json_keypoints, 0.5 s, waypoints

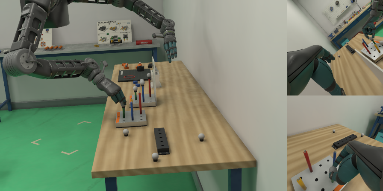R 329 -211 102, 41 26 -88, 53 -85 0, 8, tips 16 30 123, 16 60 125, 7 45 62, -10 43 56. L 582 61 243, 7 -35 -93, 7 94 -34, 96, tips 15 12 123, 21 -106 124, 4 -106 125, -13 -107 122. Camera 398 -1871 585, 2 96 -27, 100 -3 -6
{"right": {"points": [280.3, -242.3, 207.7, 321.5, -199.7, 102.5, 336.3, -223.0, 102.4], "thumb": [15.9, 30.1, 123.3], "index": [15.6, 60.3, 125.0], "middle": [6.8, 45.1, 62.5], "ring": [-10.0, 43.2, 55.9]}, "left": {"points": [573.7, 103.0, 354.8, 586.2, 115.5, 222.7, 578.6, 6.9, 262.6], "thumb": [15.0, 12.0, 123.1], "index": [21.1, -105.7, 124.2], "middle": [4.0, -106.2, 125.3], "ring": [-12.5, -106.9, 121.6]}}

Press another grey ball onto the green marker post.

{"right": {"points": [280.4, -242.5, 211.2, 323.5, -203.0, 105.9, 334.2, -219.9, 105.9], "thumb": [20.1, 63.9, 107.5], "index": [22.6, 27.4, 108.1], "middle": [6.8, 45.1, 62.4], "ring": [-10.0, 43.3, 55.9]}, "left": {"points": [573.8, 103.1, 354.9, 586.3, 115.6, 222.8, 578.6, 7.0, 262.7]}}
